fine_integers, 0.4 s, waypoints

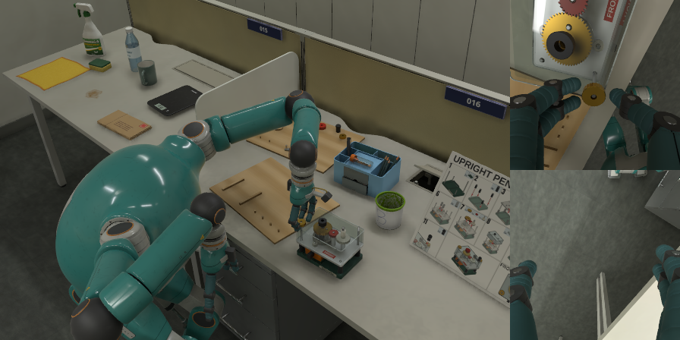R 343 -265 225, 0 0 -100, 0 100 0, 126, tips 0 -75 146, 12 74 147, -12 74 147. L 445 99 131, -5 2 -100, -25 -97 0, 31, tips 0 25 145, 12 -23 146, -12 -23 147. Base. Camera 731 -1062 1196, -27 76 -59, 96 28 -7
34274,-26530,22517,1,31391,1,12610,0,-7490,14558,1152,7364,14674,-1152,7364,14674,44533,9872,13094,-31054,3898,760,3087,0,2477,14550,1152,-2312,14612,-1151,-2327,14662,0,0,0

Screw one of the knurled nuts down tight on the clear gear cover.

34281,-26516,22515,-2,31391,1,12610,0,-7487,14559,1152,7360,14675,-1151,7360,14675,44703,9981,13206,-29861,-10086,804,3102,0,2498,14544,1152,-2324,14606,-1152,-2378,14655,2,2,1
